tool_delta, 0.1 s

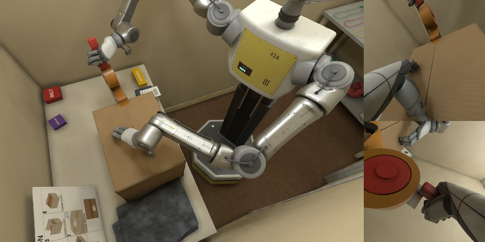R -403 667 673, -95 23 -21, 14 -27 -95, 0, tips 23 68 112, 23 43 72, 7 41 71, -9 39 66. L -183 851 363, 0 100 -1, 85 0 -52, 104, tips 6 40 114, 24 -142 112, 7 -143 112, -11 -143 108. Base. Camera 1886, 2 87 49, 100 -2 0

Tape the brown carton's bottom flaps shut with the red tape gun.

R498481506500499506501t505520481i500507489m499510497r499505485 L500500506501500500500t500496503i501500500m500502501r500500500 B500500500
